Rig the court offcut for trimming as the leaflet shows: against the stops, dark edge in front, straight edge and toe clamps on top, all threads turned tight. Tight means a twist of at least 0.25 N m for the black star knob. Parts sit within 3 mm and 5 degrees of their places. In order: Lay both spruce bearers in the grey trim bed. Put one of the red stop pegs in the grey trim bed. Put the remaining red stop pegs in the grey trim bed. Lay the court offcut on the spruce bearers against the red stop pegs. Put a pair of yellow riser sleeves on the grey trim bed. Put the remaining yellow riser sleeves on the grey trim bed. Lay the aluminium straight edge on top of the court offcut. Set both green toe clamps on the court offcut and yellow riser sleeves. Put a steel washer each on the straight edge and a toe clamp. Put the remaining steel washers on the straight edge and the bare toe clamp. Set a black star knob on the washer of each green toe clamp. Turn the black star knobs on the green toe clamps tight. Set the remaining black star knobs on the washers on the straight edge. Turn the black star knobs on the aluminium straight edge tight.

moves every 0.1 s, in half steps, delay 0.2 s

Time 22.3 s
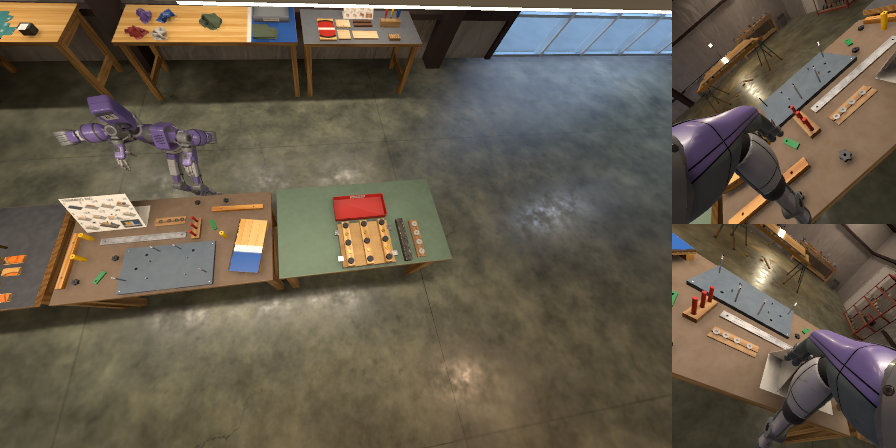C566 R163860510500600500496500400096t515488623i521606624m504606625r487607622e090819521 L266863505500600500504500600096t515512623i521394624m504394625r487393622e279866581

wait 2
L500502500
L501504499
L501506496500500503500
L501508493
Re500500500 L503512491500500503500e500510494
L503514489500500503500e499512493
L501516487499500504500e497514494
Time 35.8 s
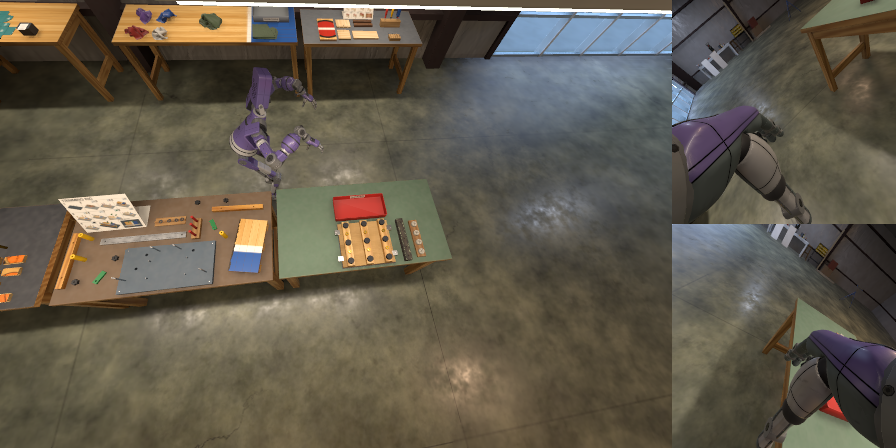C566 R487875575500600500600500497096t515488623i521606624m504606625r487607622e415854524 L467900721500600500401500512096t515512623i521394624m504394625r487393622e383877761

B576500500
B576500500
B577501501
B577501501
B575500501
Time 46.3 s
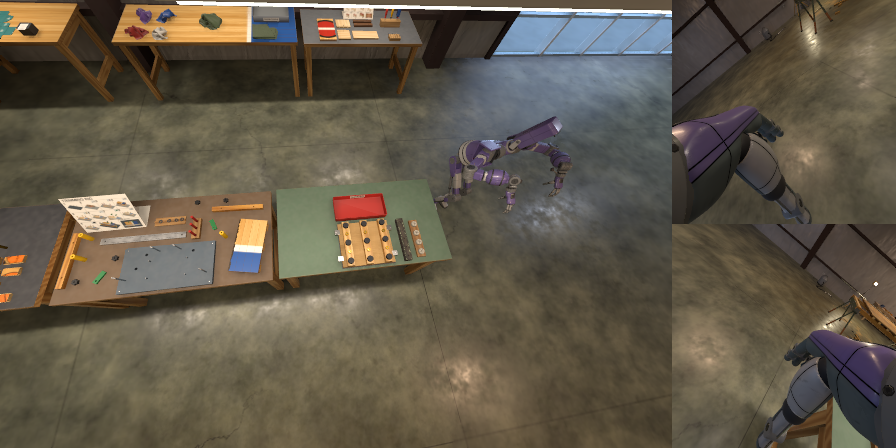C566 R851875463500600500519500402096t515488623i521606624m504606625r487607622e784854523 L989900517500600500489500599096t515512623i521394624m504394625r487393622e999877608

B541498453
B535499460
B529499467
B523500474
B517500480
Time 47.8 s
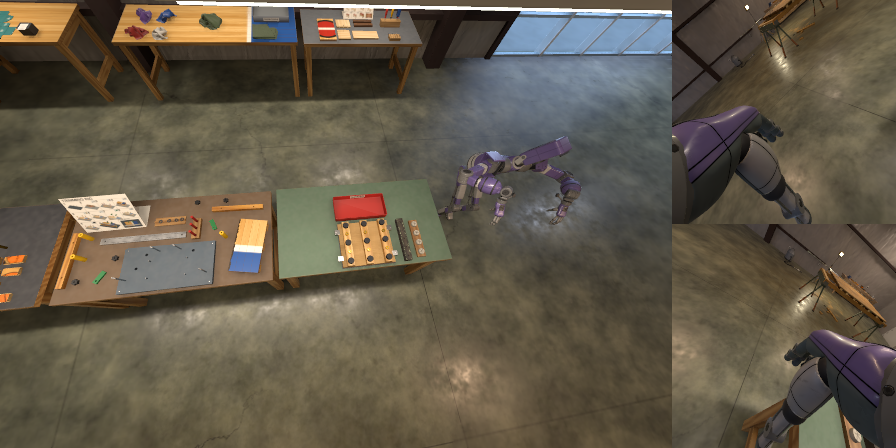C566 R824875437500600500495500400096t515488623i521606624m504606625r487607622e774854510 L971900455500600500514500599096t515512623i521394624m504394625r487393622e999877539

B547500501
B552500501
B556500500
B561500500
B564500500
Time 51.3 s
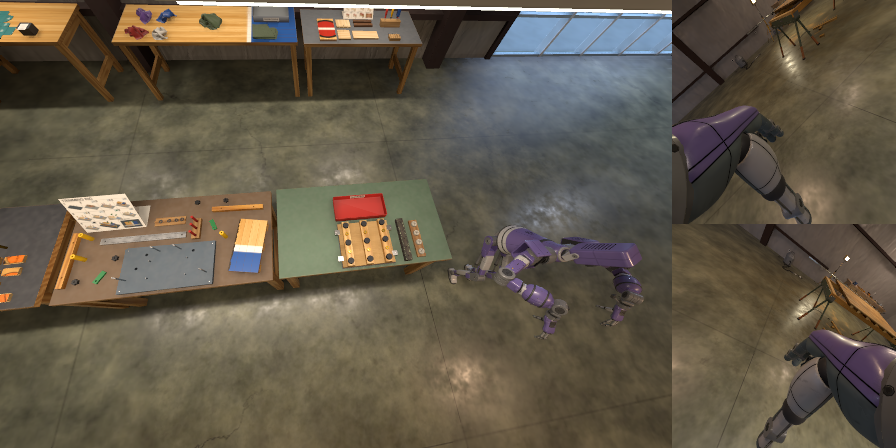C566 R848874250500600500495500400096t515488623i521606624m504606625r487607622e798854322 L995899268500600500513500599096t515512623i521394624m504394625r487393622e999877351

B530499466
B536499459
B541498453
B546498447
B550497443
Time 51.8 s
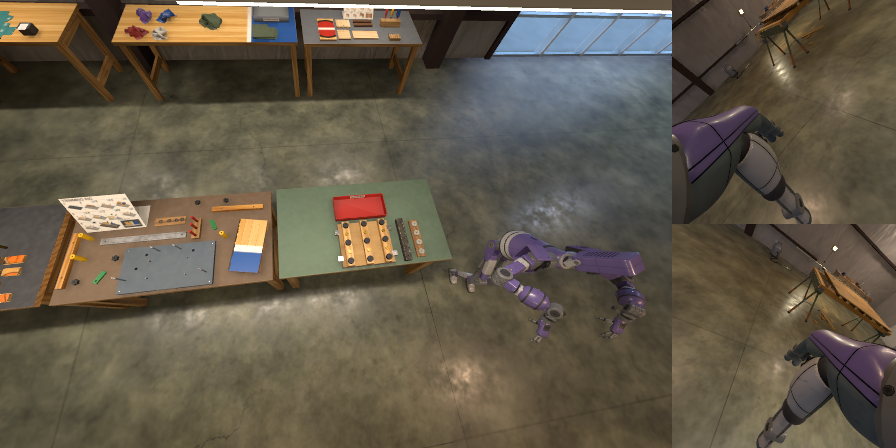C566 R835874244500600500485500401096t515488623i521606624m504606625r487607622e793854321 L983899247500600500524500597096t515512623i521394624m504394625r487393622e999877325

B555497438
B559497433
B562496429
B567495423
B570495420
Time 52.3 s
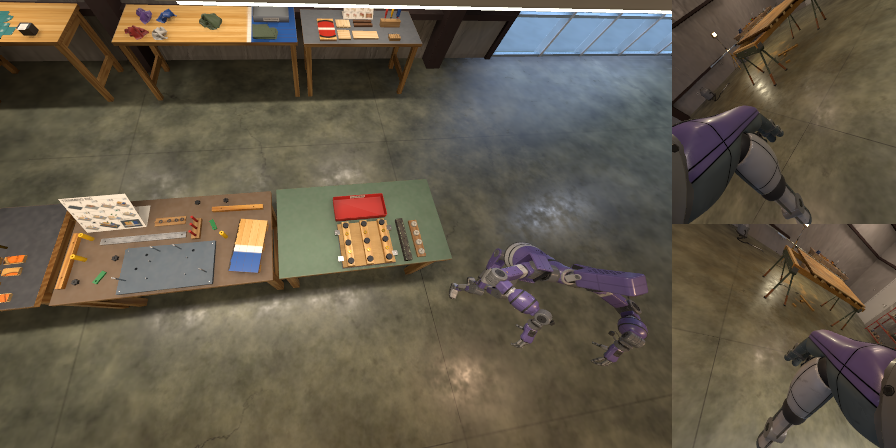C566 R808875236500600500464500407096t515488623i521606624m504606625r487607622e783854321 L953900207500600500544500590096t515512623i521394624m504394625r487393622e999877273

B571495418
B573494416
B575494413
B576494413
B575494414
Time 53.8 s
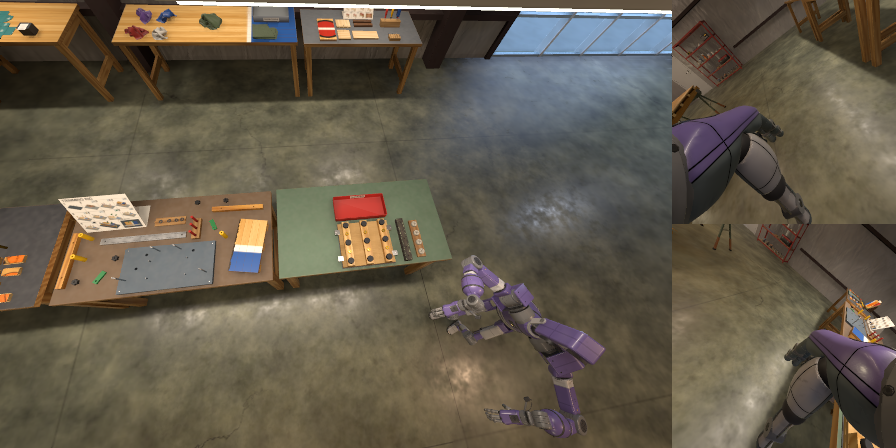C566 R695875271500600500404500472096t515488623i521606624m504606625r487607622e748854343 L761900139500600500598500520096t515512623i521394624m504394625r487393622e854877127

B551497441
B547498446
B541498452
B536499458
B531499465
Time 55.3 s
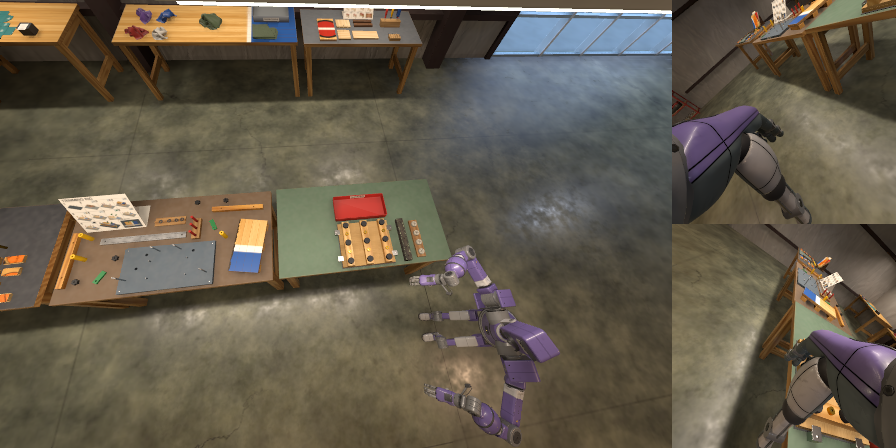C566 R666874311500600500400500508096t515488623i521606624m504606625r487607622e740854358 L681899163500600500599500484096t515512623i521394624m504394625r487393622e762877119

B524500500
B528500499
B532500499
B535500500
B538500500
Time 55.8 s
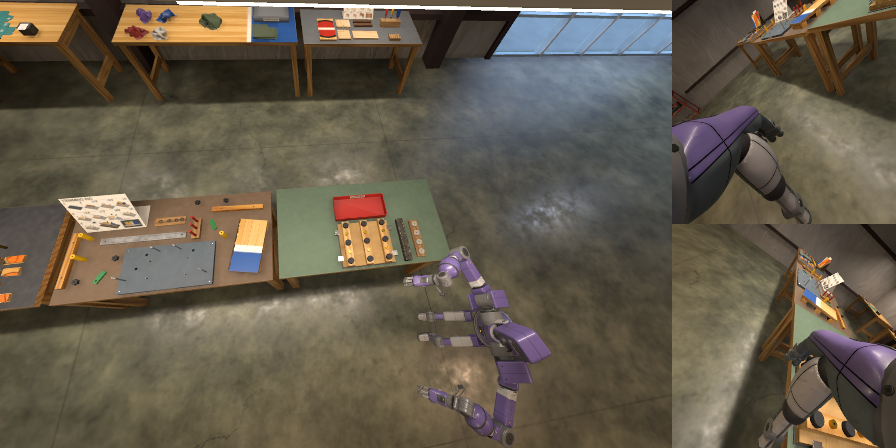C566 R655875309500600500400500508096t515488623i521606624m504606625r487607622e729854357 L669899162500600500599500484096t515512623i521394624m504394625r487393622e751877118

B542500500
B546500499
B549500499
B552500500
B555500500
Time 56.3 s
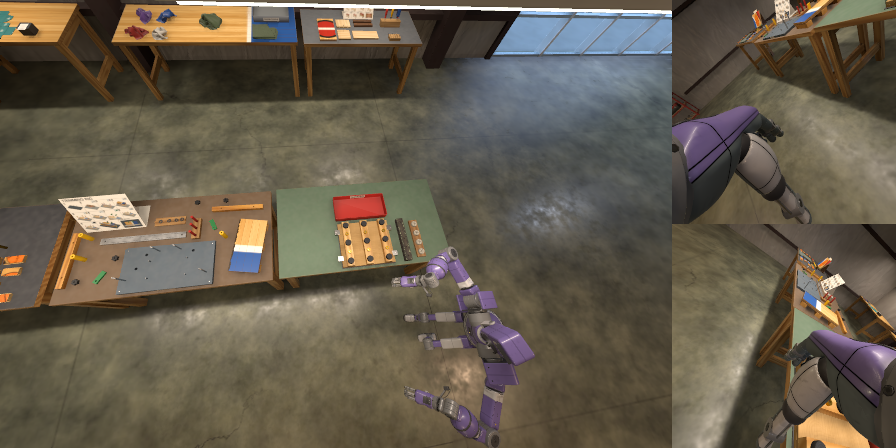C566 R634875308500600500400500508096t515488623i521606624m504606625r487607622e708854355 L648900160500600500599500484096t515512623i521394624m504394625r487393622e730877117

B559500500
B561500499
B563500499
B566500499
B568500500
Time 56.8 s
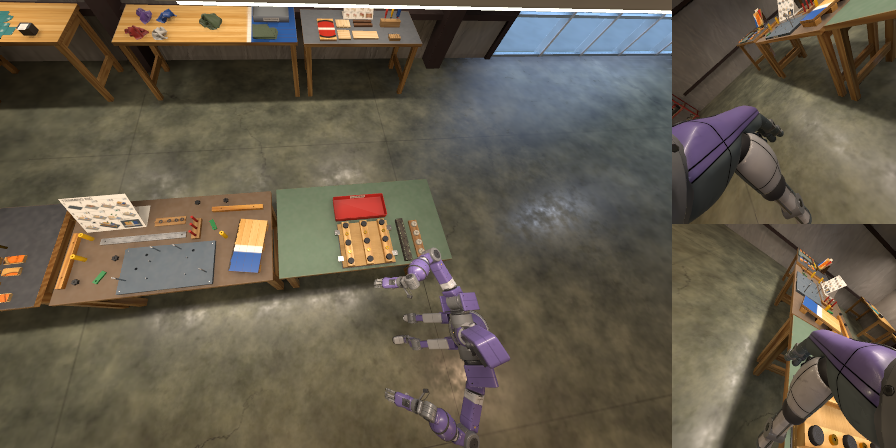C566 R604875305500600500400500508096t515488623i521606624m504606625r487607622e679854353 L619900158500600500599500483096t515512623i521394624m504394625r487393622e701877114

B571500500
B572500499
B573500499
B574500499
B575500500
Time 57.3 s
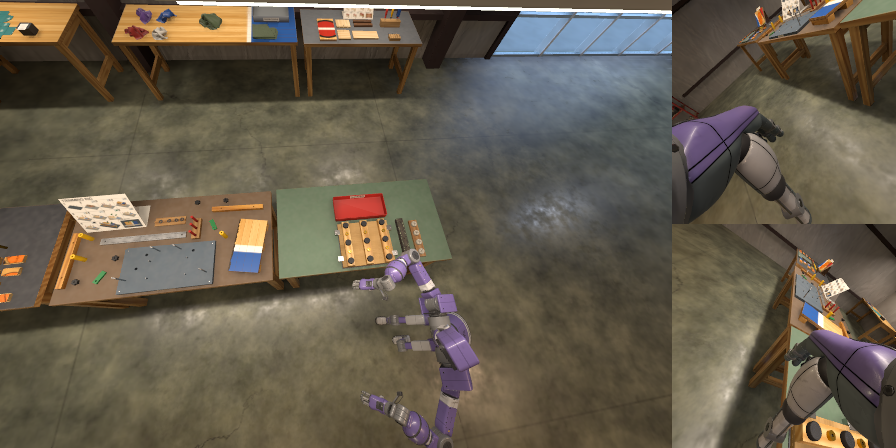C566 R569875302500600500400500508096t515488623i521606624m504606625r487607622e644854350 L582900155500600500599500483096t515512623i521394624m504394625r487393622e665877111

B577500499
B579500499
B578500499
B578500500
B578500500
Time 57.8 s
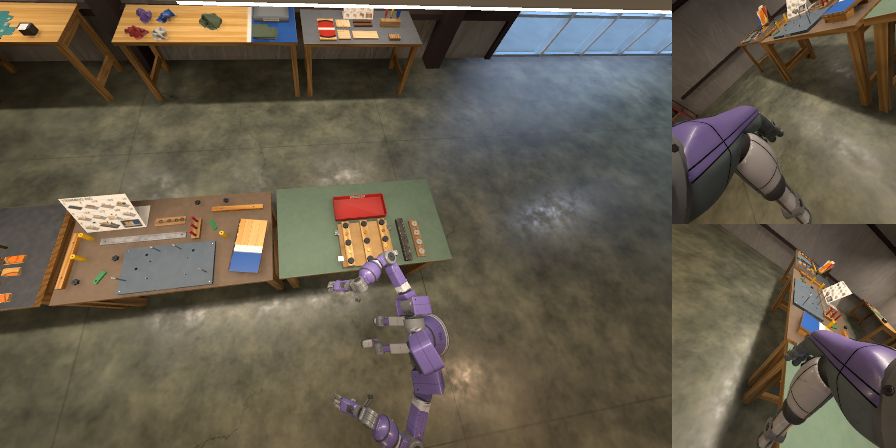C566 R529875299500600500400500509096t515488623i521606624m504606625r487607622e604854346 L542900152500600500599500483096t515512623i521394624m504394625r487393622e624877107

B580500499
B578500499
B577500499
B576500500
B575500499
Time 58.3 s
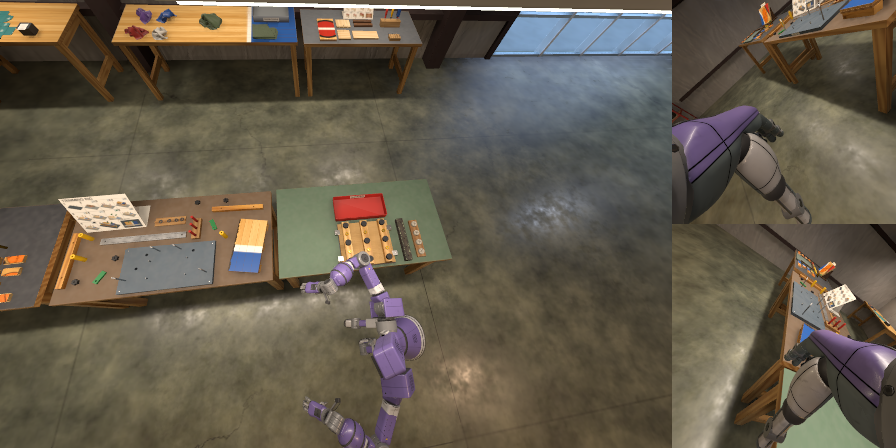C566 R487875296500600500400500509096t515488623i521606624m504606625r487607622e563854343 L500900148500600500598500483096t515512623i521394624m504394625r487393622e583877104

B574500499
B573500499
B572500500
B571500500
B570500499
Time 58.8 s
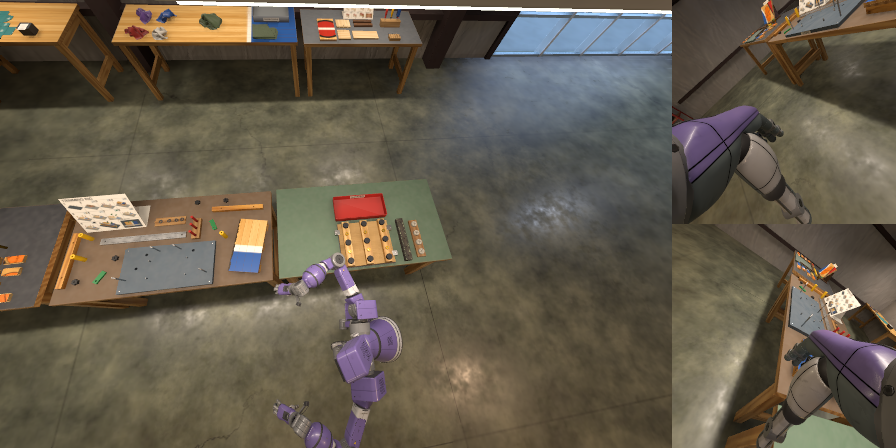C566 R448875293500600500400500509096t515488623i521606624m504606625r487607622e524854340 L461900145500600500598500482096t515512623i521394624m504394625r487393622e543877100

B568500499
B565500499
B562500500
B558500500
B556500500
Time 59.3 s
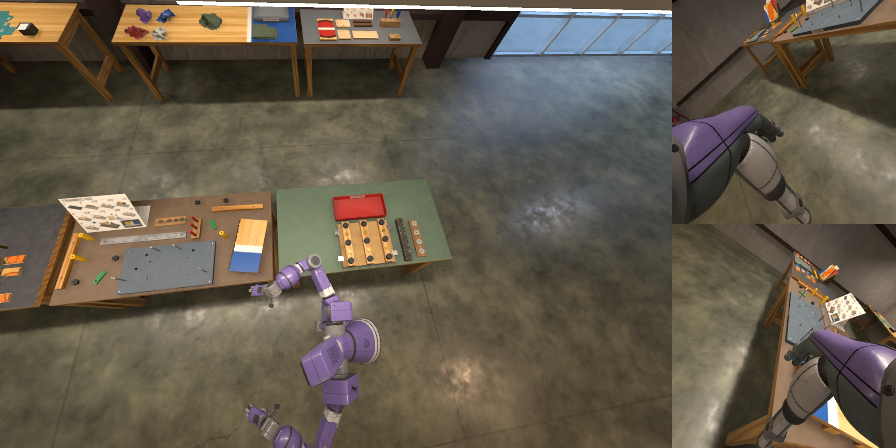C566 R412875290500600500400500509096t515488623i521606624m504606625r487607622e488854337 L424900143500600500598500482096t515512623i521394624m504394625r487393622e506877098

B553500499
B551500499
B548500500
B544500500
B541500500
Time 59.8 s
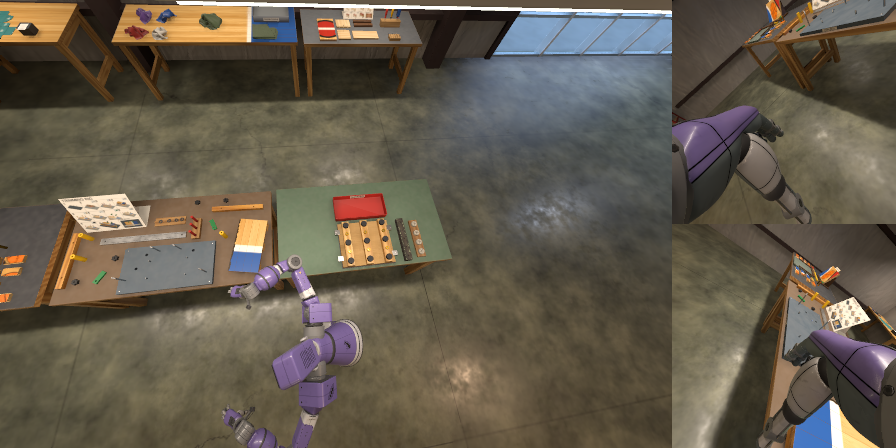C566 R383875288500600500400500509096t515488623i521606624m504606625r487607622e459854334 L395900141500600500598500482096t515512623i521394624m504394625r487393622e477877095

B537500499
B534499500
B529499500
B526500500
B522501499
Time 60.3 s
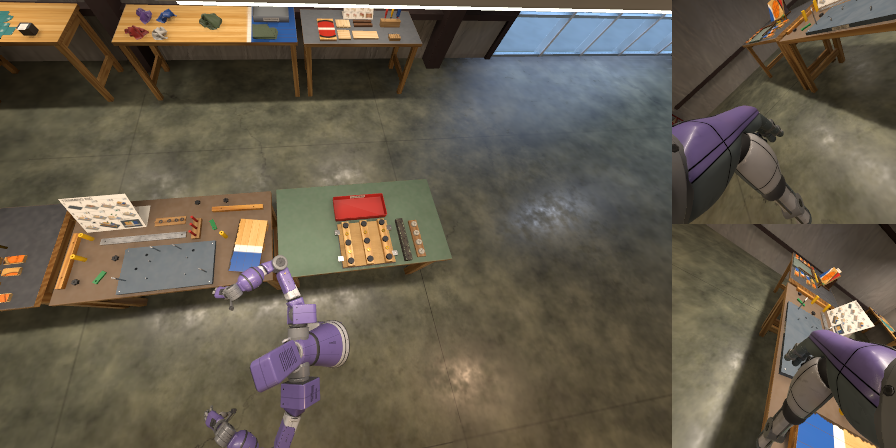C566 R362875286500600500400500509096t515488623i521606624m504606625r487607622e438854333 L374900139500600500598500482096t515512623i521394624m504394625r487393622e456877094

B518500500
B514500500
B510500500
B505500500
hold
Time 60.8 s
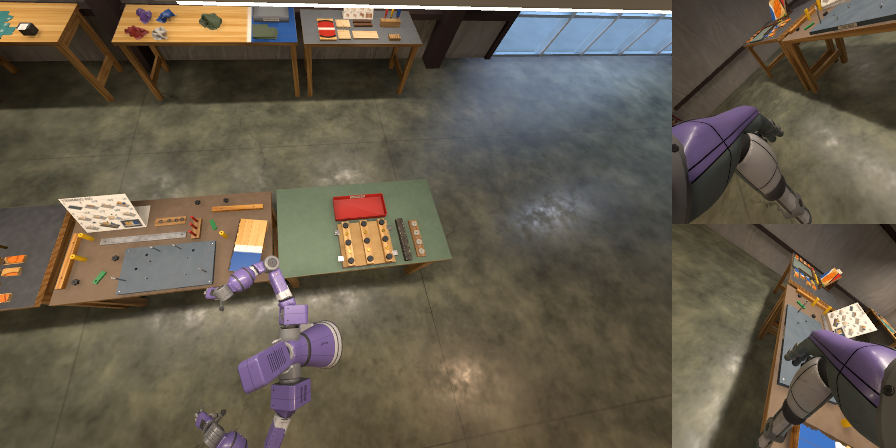C566 R351875286500600500400500509096t515488623i521606624m504606625r487607622e427854332 L363900138500600500598500482096t515512623i521394624m504394625r487393622e445877093

hold
hold
hold
hold
B504499496
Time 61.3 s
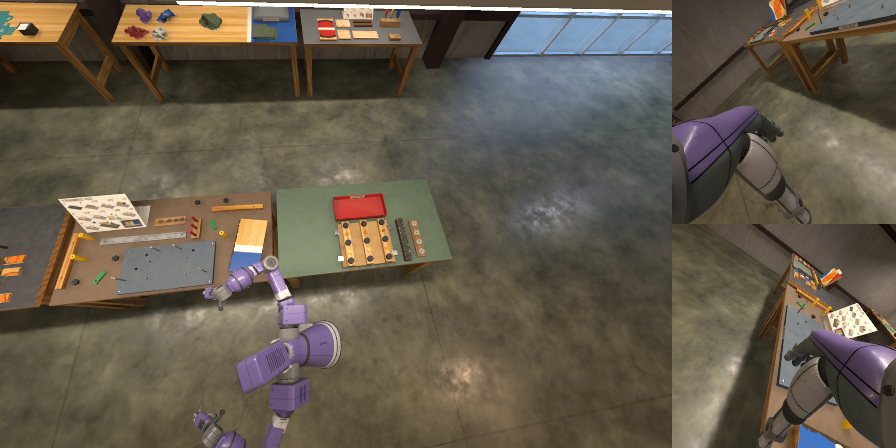C566 R350875286500600500400500509096t515488623i521606624m504606625r487607622e426854332 L362900138500600500598500482096t515512623i521394624m504394625r487393622e444877093

B514497486
B528493474
B541490462
B552487453
B558485447
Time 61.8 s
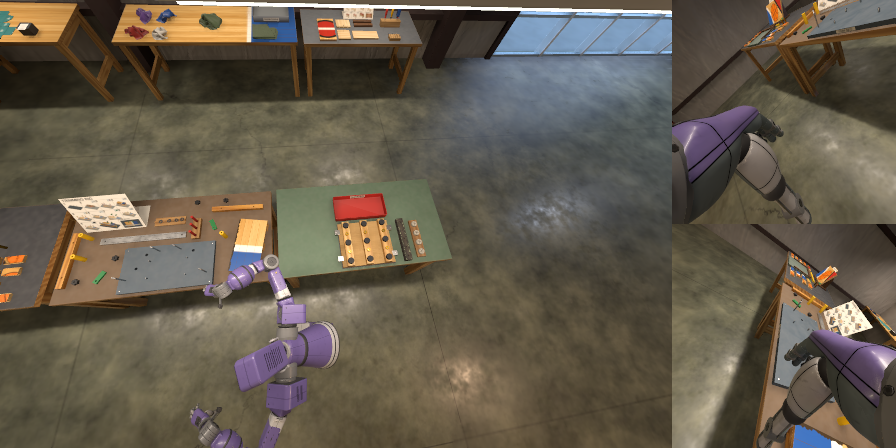C566 R349874291499600500401499513096t515488623i521606624m504606625r487607622e425854335 L355899143499600500598501478096t515512623i521394624m504394625r487393622e434877095

B562483442
B561483442
B559484445
B554486450
B545489458
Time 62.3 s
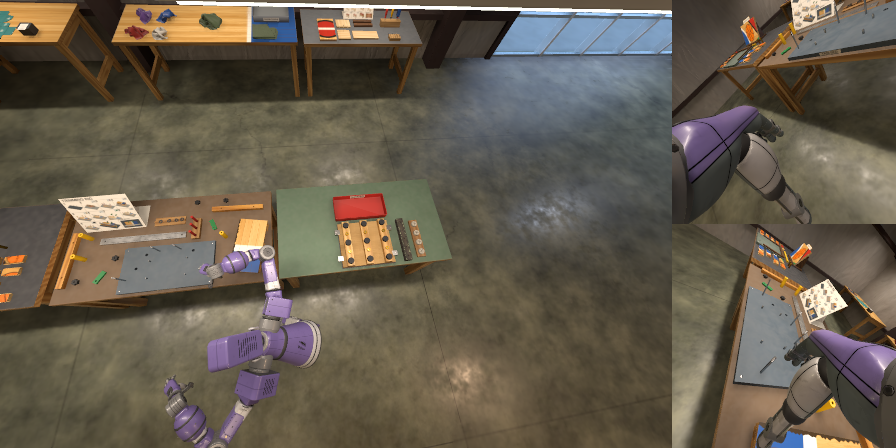C566 R334875323500600500405500532096t515488623i521606624m504606625r487607622e419854351 L312900177500600500592500460096t515512623i521394624m504394625r487393622e381877114

B533492468
B520495480
B510498490
B509501491
B519504482
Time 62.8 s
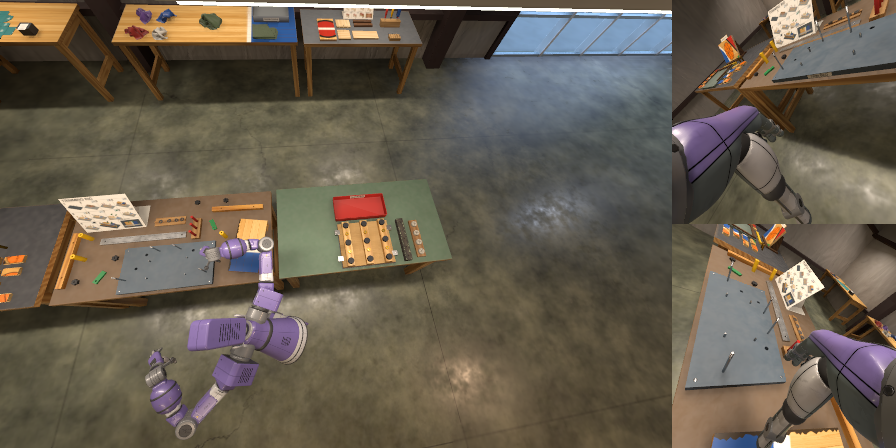C566 R328875347500600500411500545096t515488623i521606624m504606625r487607622e416854363 L286900206500600500585500447096t515512623i521394624m504394625r487393622e346877134

B533506468
B546506457
B556507448
B563508441
B565508439
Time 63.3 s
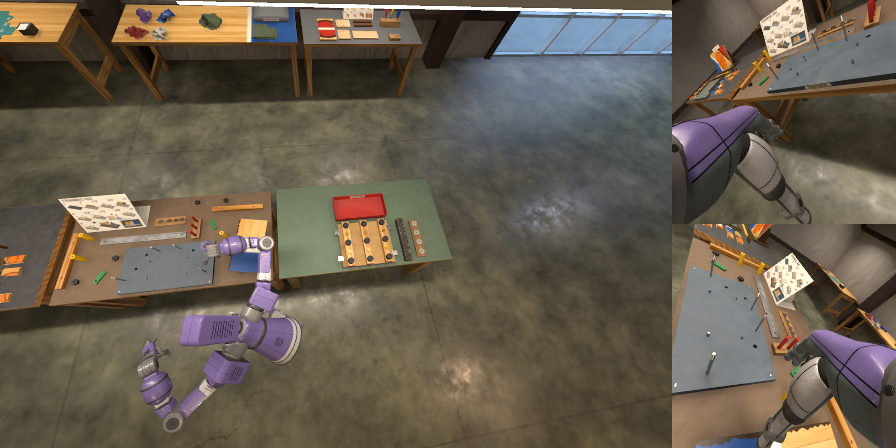C566 R327875357500600500415500552096t515488623i521606624m504606625r487607622e415854365 L272900219500600500580500440096t515512623i521394624m504394625r487393622e325877143

B563507441
B560507444
B551506452
B540505462
B528504473
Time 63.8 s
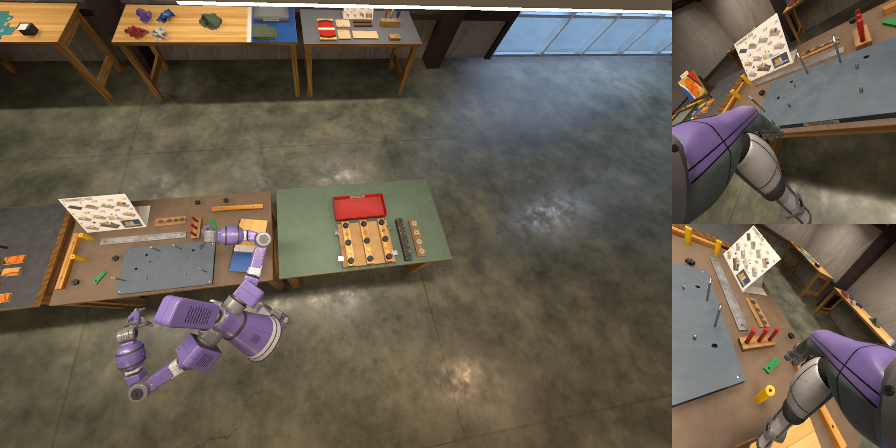C566 R322875383500600500428500569096t515488623i521606624m504606625r487607622e411854372 L240900260500600500566500425096t515512623i521394624m504394625r487393622e276877174

B514503485
B507503492
B510506488
B522513477
B535519464
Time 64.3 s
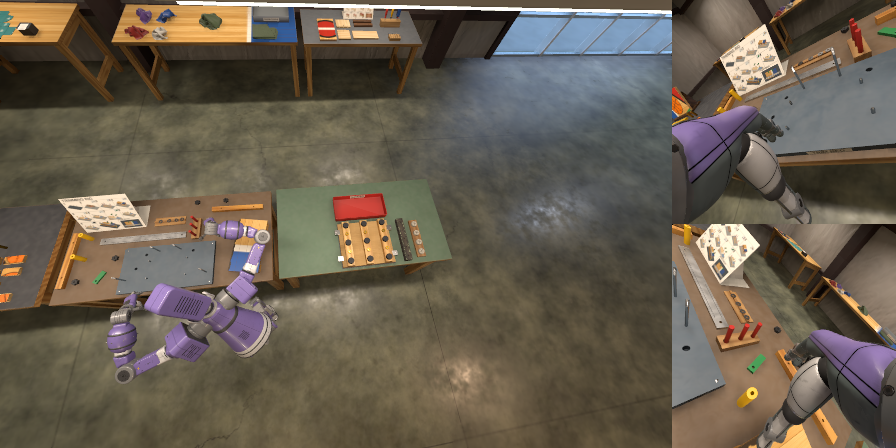C566 R323875394500600500435500576096t515488623i521606624m504606625r487607622e409854375 L229900279500600500559500419096t515512623i521394624m504394625r487393622e257877190

B547525454
B553528447
B556529443
B558530440
B556529444
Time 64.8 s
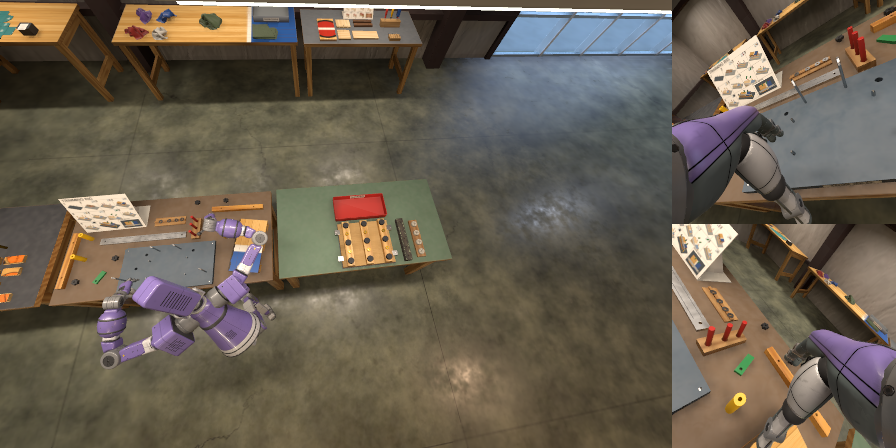C566 R321875403500600500445500584096t515488623i521606624m504606625r487607622e405854373 L214900302500600500547500412096t515512623i521394624m504394625r487393622e229877210

B552527447
B545523454
B534518465
B523513475
B511506487
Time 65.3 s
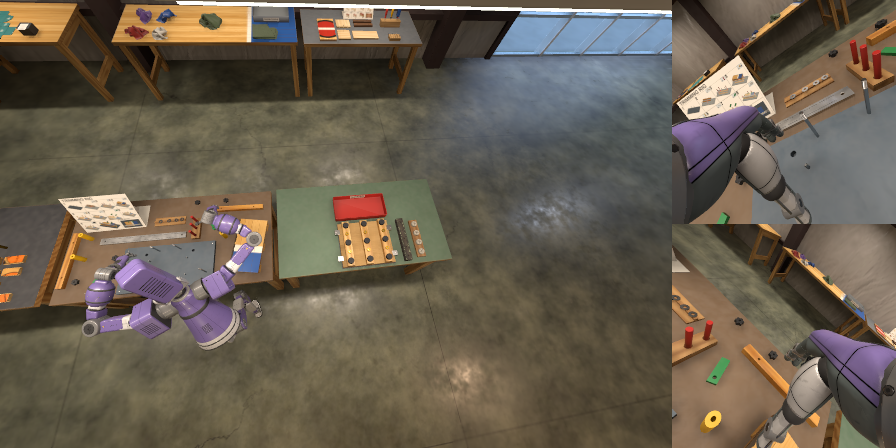C566 R321875418500600500463500593096t515488623i521606624m504606625r487607622e398854372 L195900340500600500529500404096t515512623i521394624m504394625r487393622e193877247

B504503494
B504506494
B508512488
B514518480
B518524474
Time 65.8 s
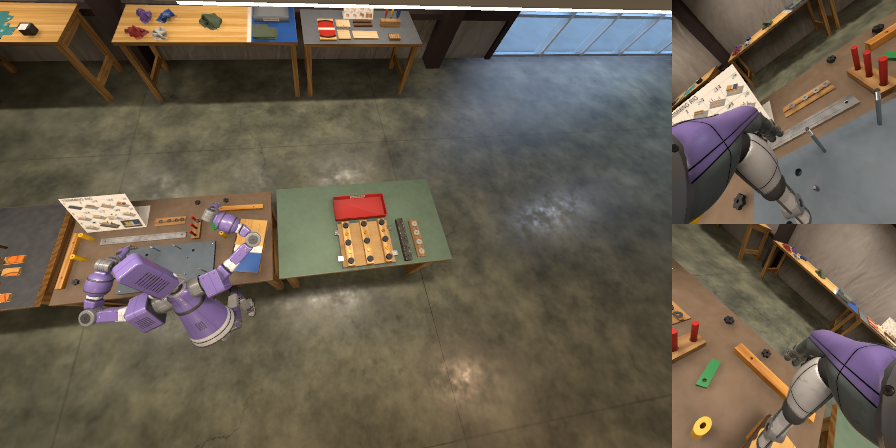C566 R323875421500600500468500595096t515488623i521606624m504606625r487607622e396854371 L193899350500600500524500403096t515512623i521394624m504394625r487393622e185877257

B522528468
B525531465
B527534462
B528535460
B529536458
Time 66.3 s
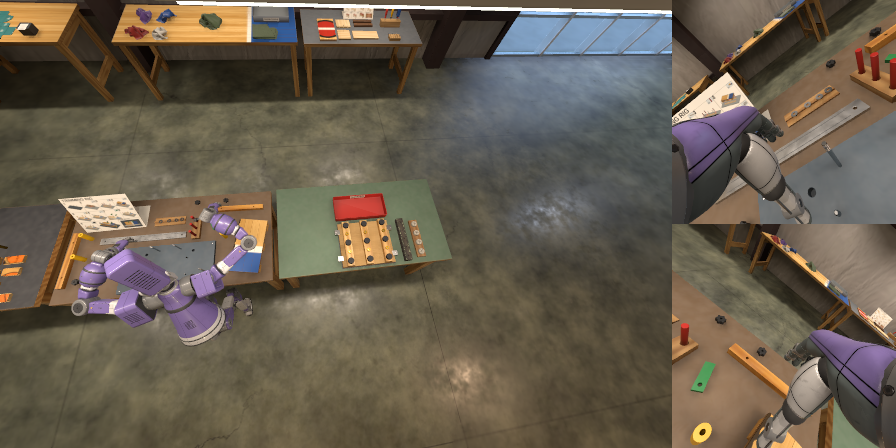C566 R322875422500600500477500597096t515488623i521606624m504606625r487607622e389854366 L186899364500600500514500401096t515512623i521394624m504394625r487393622e168877273

B528535459
B527535460
B526533462
B523531465
B520527470
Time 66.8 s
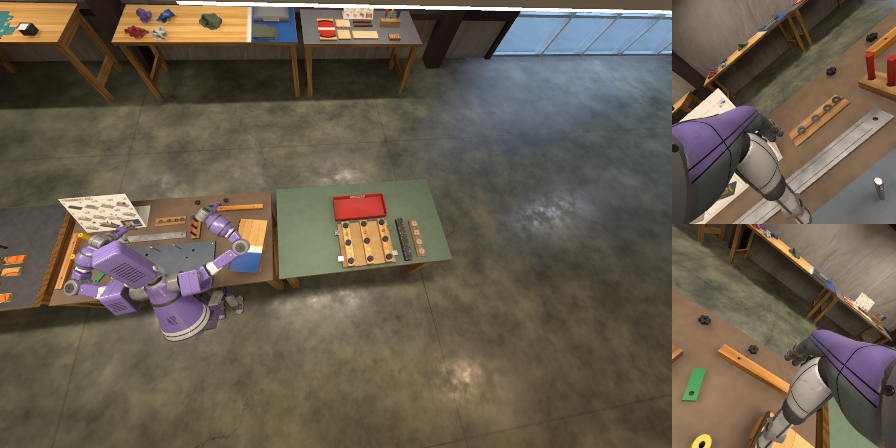C566 R320875424500600500492500600096t515488623i521606624m504606625r487607622e379854358 L177900387500600500499500400096t515512623i521394624m504394625r487393622e147877299

B516521476
B513516481
B509511487
hold
hold
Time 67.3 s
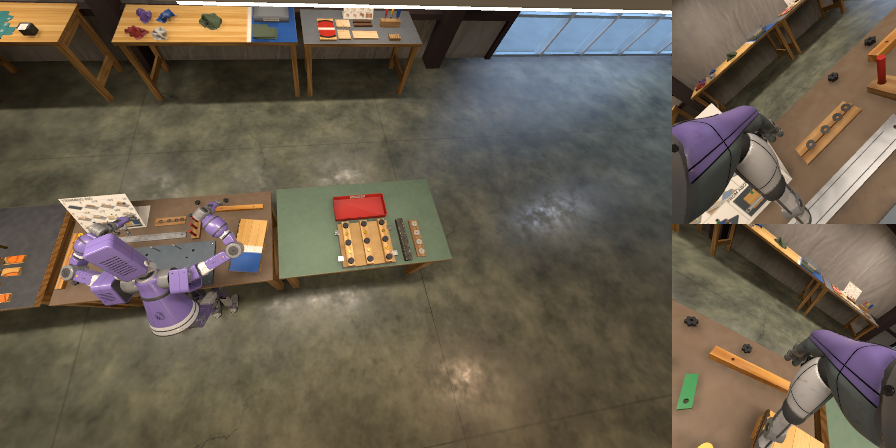C566 R319875426500600500502500600096t515488623i521606624m504606625r487607622e371854354 L173900403500600500489500401096t515512623i521394624m504394625r487393622e134877319

hold
hold
hold
hold
hold
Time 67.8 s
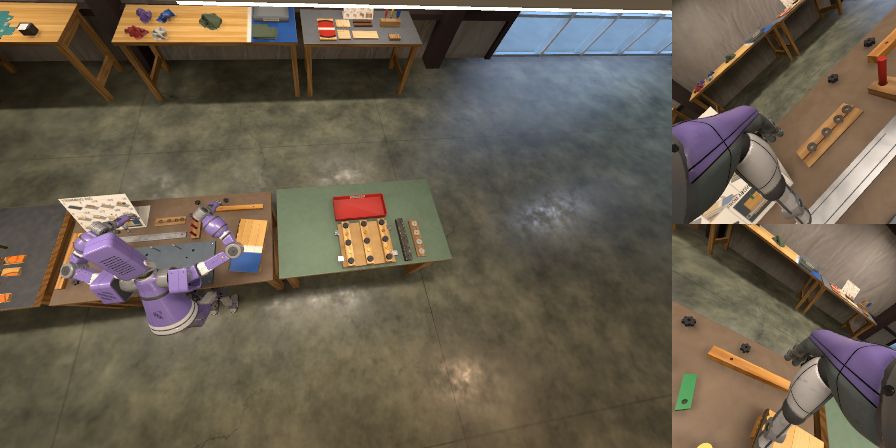C566 R320875426500600500503500600096t515488623i521606624m504606625r487607622e371854353 L174899405500600500488500401096t515512623i521394624m504394625r487393622e133877321

hold
R502522516500498500500t500502500i500499500r500498500 L474504492500490500500t500499500i500501500m500501500r500501500
R505544535500496500500t500508502i500496501m500497500r500495500 L445508482500480500500t500498501i500502501m500503500r500503500
R508568552500496500500t500504501i500496501m500495500 L412512473500466500500t500493502i500504501
R509584562500494500500t500511502i500493502m500497500r500494500 L391516466500458500500t500497501r500502500
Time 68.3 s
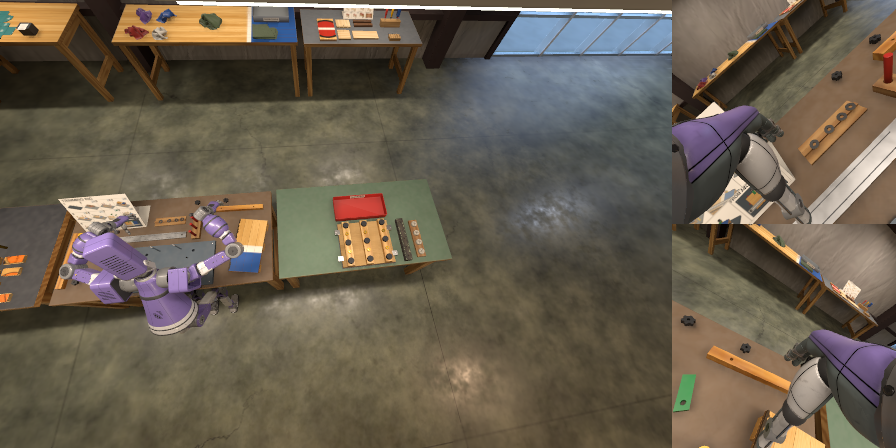C566 R320878428500600500502500600096t515489623i521605625m504606625r488605622e371855354 L170900404500600500493500400096t515511623i521395624m504394625r487394622e133876319

R511594569500494500500t500502500i500496500m500498500r500498500 L378518462500452500500m500503500r500502500
R511596572500494500500t500504500i500495500m500495500r500495500 L372518459500450500500t500499500i500502500r500503500
R511594569503492500500t500501499r500495500 L375518459500452500500t500497500m500501500r500504500
R512594571503492500500t500503500i500496500m500495500e478522531 L374520457500452500500t500489502i500507501m500502500r500505500
R512594571503494500500t500504500i500496500m500495500r500495500 L375520453499452501500t500498500i500501500m500501500r500503500
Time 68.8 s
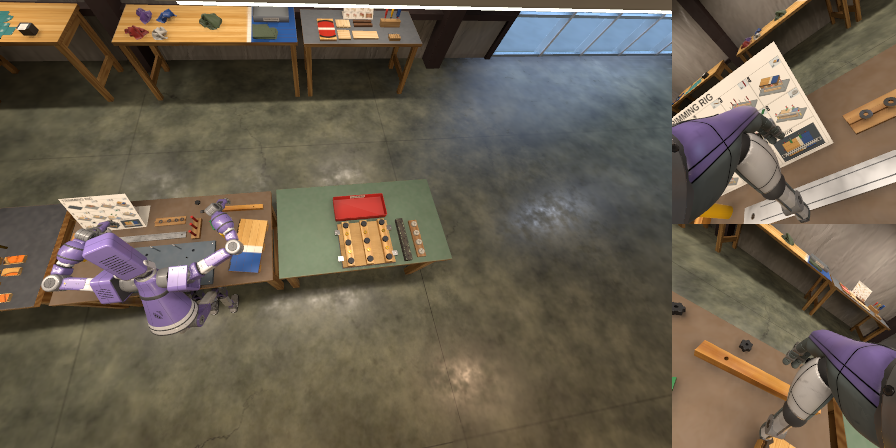C566 R322900445500600499497501600086t515498625i521596626m504600625r488598622e368861359 L140904394500600500532500405092t515507625i521400625m504399625r488398622e130866300

R511594572500494500500t500505500i500496500m500495500r500495500 L376518452499450501500t500491501i500506501m500504500r500504500
R511596572500494500500i500496500m500495500r500495500 L378520450500450503500t500503499i500500499m500502500r500502500e505482474
R511590569503494500500t500504500i500496500m500495500r500495500 L376520449501450501500t500500499i500503499m500505500r500504500
R508572555503494500500t500504500i500496500m500495500r500496500 L378518448500452500500t500503499i500498499m500501500
R506550540i500496500m500495500 L376518446499450501500t500490501i500504501m500504500r500504500
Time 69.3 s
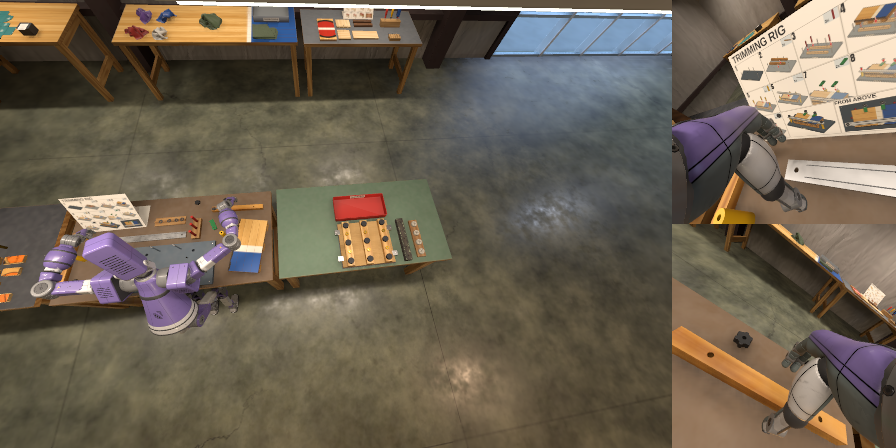C566 R325925463500600499491501600073t515504625i521591626m504592625r488590622e359868370 L108910382500600500570500428081t515500625i521405626m504402625r488404622e131856289

R503526523t500508500i500496500m500498500 L379520446499450501500t500499500i500503500r500502500
Rt500501500i500499500m500498500 L383520445499450501500t500497499i500505500m500505500r500504500
Rt500508500i500496500m500497500 L381520439499448501500i500503500m500505500
Rt500497500i500501500m500499500 L382520440500448503500t500498499i500504500m500505500r500504500
Ri500501500 L382520443500448503500t500497500i500502500m500501500
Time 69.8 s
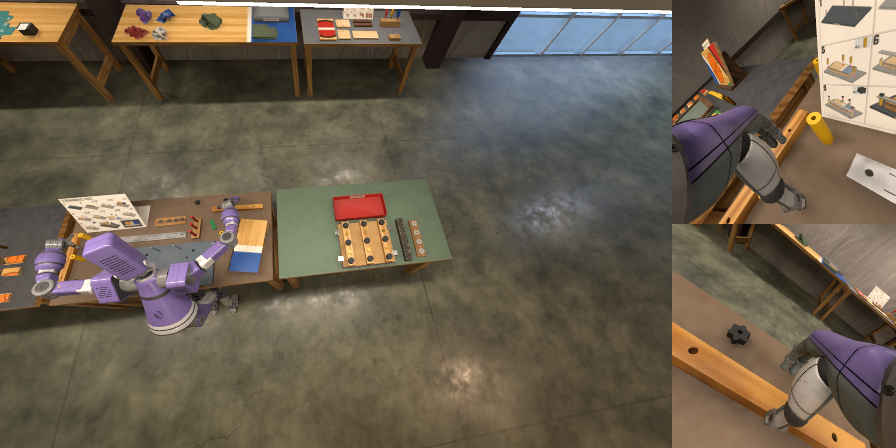C566 R326934470500600500489500599062t515510625i521586626m504587625r488587622e351874376 L075915367501600500594499467073t515497625i521410625m504407625r488409621e131857290

L385526443500448503500t500488500i500506500m500503500r500503500
L410550454500458500500t500497500i500501500
L440574470500472500500t500494500i500503500
L470576485499486501500t500504500i500499500m500502500
L491560497
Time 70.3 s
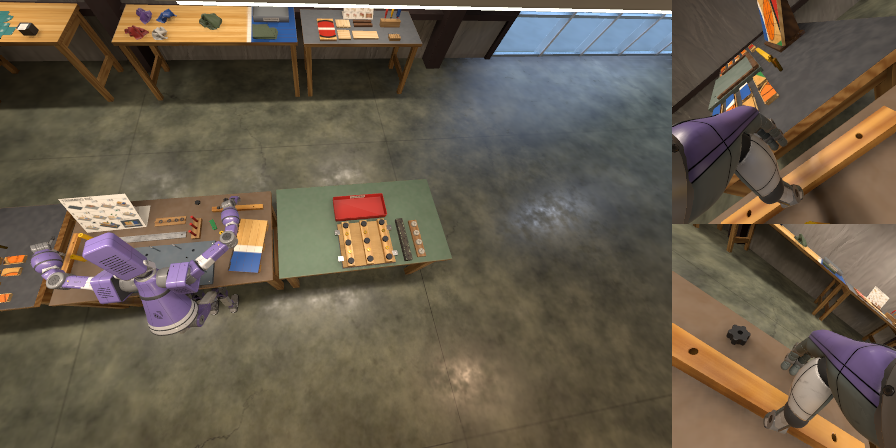C566 R326934470500600500489500599064t515508625i521586626m504586625r488587622e351874376 L048923352501600500600499509061t515489624i521415626m504412625r488413621e130870303

L500536503
hold
hold
L501500501
hold
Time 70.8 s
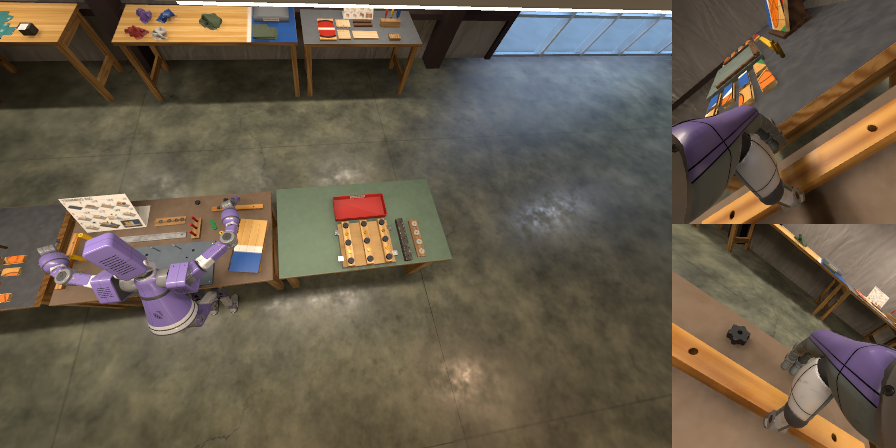C566 R326934470500600500489500599064t515508625i521586626m504586625r488587622e351874376 L046934351500600500599500512064t515492624i521414626m504414625r488413621e131877310

R500504500 L500504500
R499518499 L500518500
R496536499t500502500i500498500m500498500r500498500 L501534499t500498500i500502500m500502500r500502500
R496544499t500505500i500497500 L503544500t500495500m500501500
R499542499t500501500i500499500 L500542500t500497500i500501500m500502500
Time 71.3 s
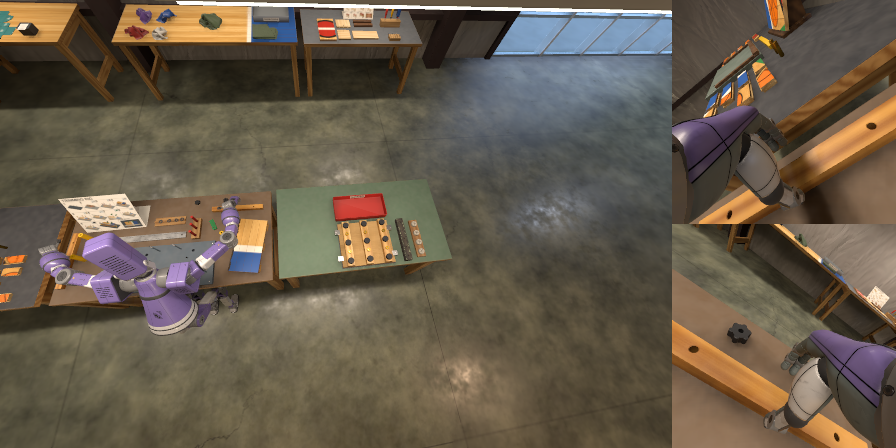C566 R326936470500600500489500599064t515508625i521586626m504586625r488587622e351874376 L046936351500600500599500512064t515492624i521414626m504414625r488413621e131877310

R499538499t500504500i500498500m500498500r500497500 L500538500t500495500i500502500r500503500
R500536500t500514498i500492499m500495499 L500534500t500487499i500508499m500505499r500502500
R500520500t500503500i500498500m500499500 L500520500t500498500i500501500m500501500
Rt500497500m500499500 Lt500503500i500499500m500501500
Rm500501500 Li500497500
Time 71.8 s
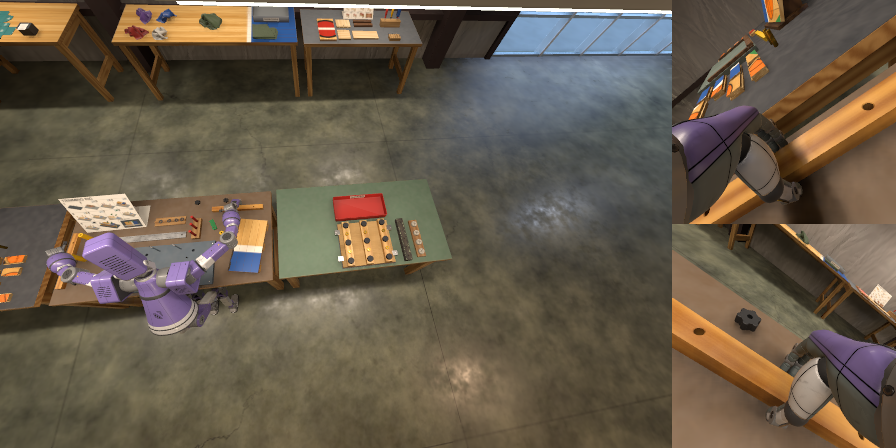C566 R326946470500600500489500599048t515517624i521580625m504581625r488583622e349879377 L046946351500600500599500512048t515482624i521420625m504418625r488417621e132882313

Rt500502500i500497500m500497500r500497500 Lt500498500i500504500m500503500r500503500
Ri500495500m500495500r500495500 Li500505500m500505500r500505500
Ri500495500r500495500 Lt500495500i500505500
Rt500504500i500495500m500495500r500495500 Lt500496500i500505500m500505500r500505500
Rt500504500i500495500m500496500r500495500 Lt500496500i500505500m500505500r500505500
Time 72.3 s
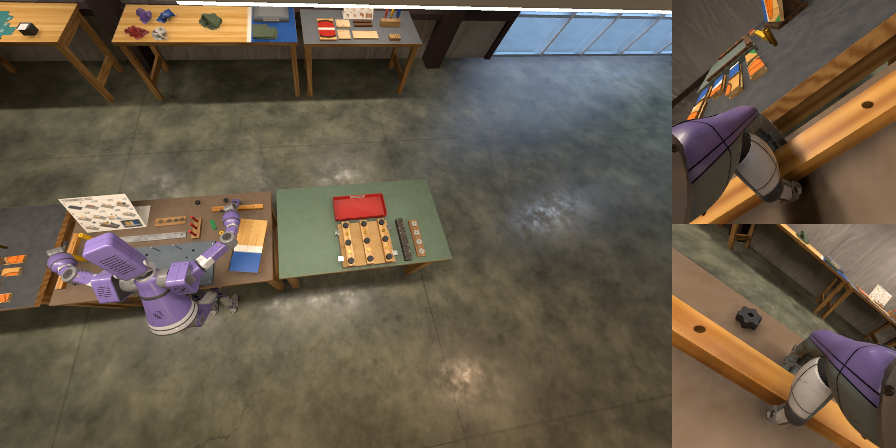C566 R326947470500600500489500599047t515516624i521578626m504578625r488579622e349879377 L046947351500600500599500512048t515484624i521422625m504421625r488420622e133883313

Ri500495500m500496500r500495500 Li500505500m500505500r500505500
Rt500504500i500494500m500496500r500495500 Lt500497500i500505500m500505500r500505500
Rt500499500i500494500m500496500r500495500 Lt500502500i500505500m500505500r500505500
Ri500494500m500496500r500495500 Li500505500m500505500r500505500
Ri500500499m500496501r500495500 Li501500500m500505500r500505500
